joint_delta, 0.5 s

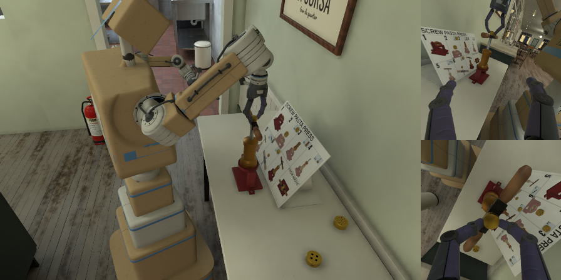R joints 133 15 -120 91 -72 39 150, 414 -188 333, 0 0 -100, 98 19 0, 22, tips 0 -19 145, 0 19 146. L joints 47 57 -51 91 -51 49 146, 386 179 256, -2 -98 -18, -94 -4 33, 126, tips 0 75 146, 0 -74 147. Torso joints 498. Base. Camera -142 -888 886, 37 71 -60, 89 -46 0

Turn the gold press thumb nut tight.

R484502526488472492626485t500522490i500468483 L501500499499500500500500 B500500500
